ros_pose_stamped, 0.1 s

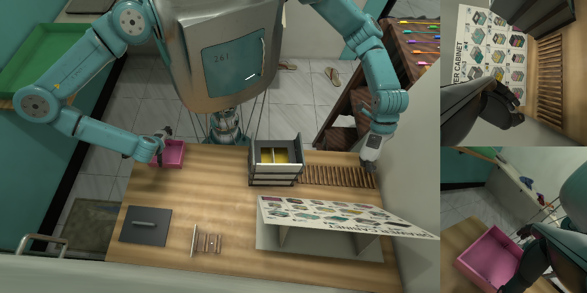R 121 -315 72, 0 1 -100, -87 49 0, 96, tips 15 -25 116, 22 118 116, 4 119 118. L 526 316 152, 30 41 -86, -48 84 24, 17, tips 15 -31 125, 21 -62 126, 4 -62 125. Base. Camera 631 -242 878, -46 15 -88, 40 91 -6
right_pose: {position: {x: 0.1209, y: -0.3152, z: 0.0723}, orientation: {x: -0.503, y: 0.864, z: 0.002, w: 0.003}}
right_gripper: {position: 0.0960}
right_thumb: {thumb_x: 0.0149, thumb_y: -0.0246, thumb_z: 0.1159}
right_index: {index_x: 0.0216, index_y: 0.1183, index_z: 0.1164}
right_middle: {middle_x: 0.0043, middle_y: 0.1191, middle_z: 0.1176}
left_pose: {position: {x: 0.5258, y: 0.3165, z: 0.1519}, orientation: {x: -0.222, y: 0.939, z: 0.173, w: 0.199}}
left_gripper: {position: 0.0166}
left_thumb: {thumb_x: 0.0154, thumb_y: -0.0308, thumb_z: 0.1245}
left_index: {index_x: 0.0212, index_y: -0.0623, index_z: 0.1257}
left_middle: {middle_x: 0.0038, middle_y: -0.0625, middle_z: 0.1252}
base: {forward: 0.0000, left: 0.0000, turn_left: 0.000}

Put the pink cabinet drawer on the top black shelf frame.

right_pose: {position: {x: 0.1193, y: -0.3165, z: 0.0698}, orientation: {x: -0.503, y: 0.864, z: 0.002, w: 0.003}}
right_thumb: {thumb_x: 0.0148, thumb_y: -0.0255, thumb_z: 0.1155}
right_index: {index_x: 0.0215, index_y: 0.1184, index_z: 0.1164}
right_middle: {middle_x: 0.0046, middle_y: 0.1195, middle_z: 0.1172}
left_pose: {position: {x: 0.5254, y: 0.3160, z: 0.1519}, orientation: {x: -0.221, y: 0.939, z: 0.173, w: 0.199}}
left_gripper: {position: 0.0171}
left_thumb: {thumb_x: 0.0155, thumb_y: -0.0309, thumb_z: 0.1245}
left_index: {index_x: 0.0212, index_y: -0.0624, index_z: 0.1248}
left_middle: {middle_x: 0.0039, middle_y: -0.0626, middle_z: 0.1252}
base: {forward: 0.0001, left: 0.0001, turn_left: 0.000}
